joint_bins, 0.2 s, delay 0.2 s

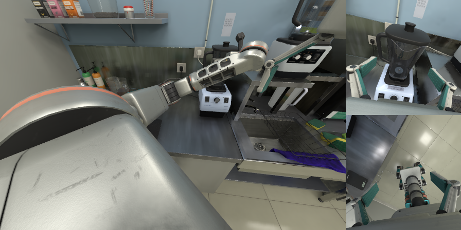R joints 129 1 -89 78 -95 123 -143, 416 52 1282, 0 0 -100, 0 -100 0, 144. L joints 71 29 -48 90 43 -130 -71, 757 413 1221, 67 66 -34, 70 -71 0, 144. Torso joints 324. Camera 93 66 1420, 47 60 -65, 78 -62 0

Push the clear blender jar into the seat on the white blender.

128 128 128 128 128 128 128 255 128 128 128 128 128 128 128 255 128
